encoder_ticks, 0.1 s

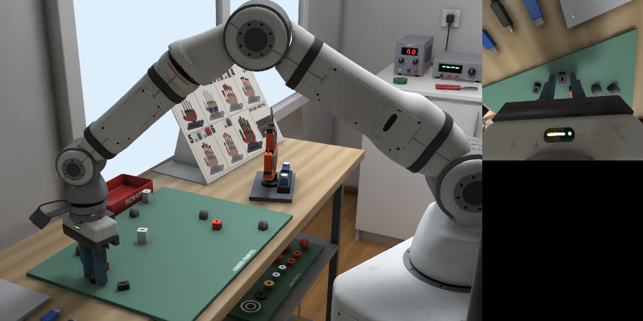R joints -44 51 81 0 49 127, 515 441 25, -1 -1 -100, 99 13 -1, 28. Torso joints 475. Base. Camera -359 812 600, 72 -59 -36, -64 -77 0
1546,2630,2967,2047,2602,3492,28,475,0,0,2048

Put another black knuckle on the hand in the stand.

1546,2632,2967,2047,2600,3493,28,475,0,0,2048
